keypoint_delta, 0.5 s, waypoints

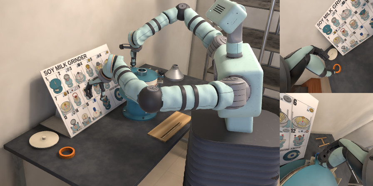R -3 710 1734, 0 100 0, 2 0 100, 24, tips 11 21 104, 20 57 105, 5 57 105. L -159 690 1273, 0 100 -1, 92 0 -38, 39, tips 13 -13 104, 20 -65 106, 5 -65 105. Base. Camera 978, 2 46 89, 100 -5 0

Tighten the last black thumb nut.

R500500499501500516500499487t505517495i499494499m500495498 L500500500503501498496501502t500500500i500499500m500500500 B500500500
